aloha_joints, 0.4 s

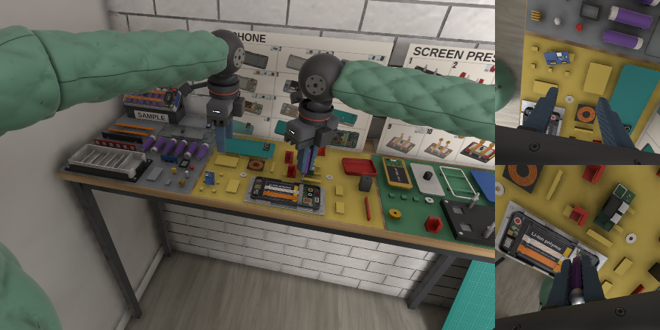R joints 105 -7 -93 70 105 -91 30, 741 349 77, -1 0 -100, 73 -69 0, 13. L joints -34 123 31 95 116 -80 -68, 757 549 97, 0 0 -100, 100 3 0, 51. Torso joints 443. Camera 190 362 488, 77 17 -62, 24 -97 3
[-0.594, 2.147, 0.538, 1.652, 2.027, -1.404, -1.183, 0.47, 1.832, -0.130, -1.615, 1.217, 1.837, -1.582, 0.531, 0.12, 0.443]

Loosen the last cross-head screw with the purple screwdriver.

[-0.594, 2.147, 0.538, 1.652, 2.026, -1.404, -1.183, 0.47, 1.876, -0.128, -1.675, 1.225, 1.899, -1.529, 1.405, 0.00, 0.443]
